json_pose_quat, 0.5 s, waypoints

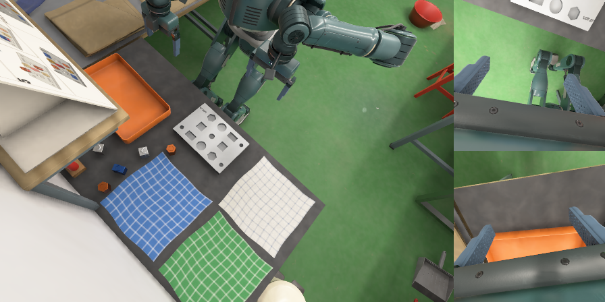R 403 -106 158, 0 0 -100, 0 100 0, 110. L 356 269 238, 0 0 -100, 0 -100 0, 110. Base. Camera 830 379 800, -37 -10 -92, -61 78 16
{"right": {"position": [0.403, -0.106, 0.158], "rotation": [0.001, 0.000, 1.000, 0.001], "gripper": 0.110}, "left": {"position": [0.356, 0.269, 0.238], "rotation": [0.001, -1.000, 0.000, -0.001], "gripper": 0.110}, "base": [0.000, 0.000, 0.000]}

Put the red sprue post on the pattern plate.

{"right": {"rotation": [0.000, 0.000, 1.000, 0.000]}, "left": {"position": [0.356, 0.270, 0.237], "rotation": [0.000, -1.000, 0.000, 0.000]}, "base": [0.082, 0.082, 0.238]}
